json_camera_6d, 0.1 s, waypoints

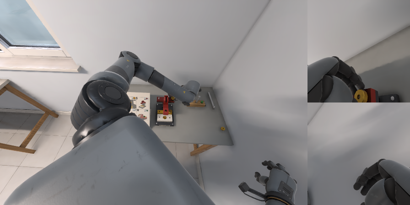R 473 294 443, 37 25 89, 67 -74 -7, 36, tips 17 20 123, 26 73 125, 6 73 124, -13 40 66. L 146 -36 770, -17 63 76, 44 74 -52, 27, tips 17 -25 124, 25 -68 125, 6 -68 125, -13 -40 65. Base. Head 50 55. Camera 1537, 0 -57 -82
{"right": {"position": [0.473, 0.294, 0.443], "rotation": [-0.641, -0.627, 0.443, 0.672, -0.738, -0.072], "gripper": 0.036, "thumb": [0.017, 0.020, 0.123], "index": [0.026, 0.073, 0.125], "middle": [0.006, 0.073, 0.124], "ring": [-0.013, 0.040, 0.066]}, "left": {"position": [0.146, -0.036, 0.770], "rotation": [0.884, -0.240, 0.402, 0.435, 0.736, -0.518], "gripper": 0.027, "thumb": [0.017, -0.025, 0.124], "index": [0.025, -0.068, 0.125], "middle": [0.006, -0.068, 0.125], "ring": [-0.013, -0.040, 0.065]}, "base": [0.000, 0.000, 0.000], "head": [0.877, 0.959]}

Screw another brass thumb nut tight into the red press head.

{"right": {"position": [0.472, 0.294, 0.443], "rotation": [-0.637, -0.630, 0.444, 0.675, -0.734, -0.073], "gripper": 0.037, "thumb": [0.017, 0.020, 0.123], "index": [0.026, 0.073, 0.125], "middle": [0.006, 0.073, 0.124], "ring": [-0.013, 0.040, 0.066]}, "left": {"position": [0.146, -0.036, 0.770], "rotation": [0.877, -0.248, 0.411, 0.447, 0.733, -0.513], "gripper": 0.020, "thumb": [0.017, -0.029, 0.124], "index": [0.025, -0.064, 0.125], "middle": [0.006, -0.066, 0.125], "ring": [-0.013, -0.040, 0.067]}, "base": [0.000, 0.000, 0.001], "head": [0.868, 0.959]}
